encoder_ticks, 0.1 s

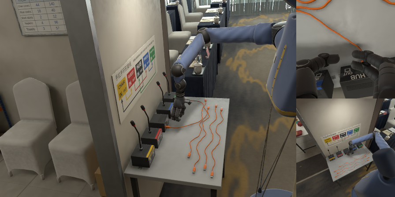R joints 84 37 -104 106 -72 -14 89, 721 -161 72, 9 1 -100, 37 93 4, 28, tips 0 -26 159, 15 25 160, -15 25 160. Torso joints 828. Base. Camera 530 1491 1085, 21 -87 -45, -98 -18 -10
2998,2470,867,3251,1232,1884,3061,28,0,-26,159,15,25,160,-15,25,160,828,0,0,2048

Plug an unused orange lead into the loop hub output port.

2995,2527,864,3290,1225,1873,3125,28,0,-26,159,15,25,160,-15,25,160,829,0,0,2048
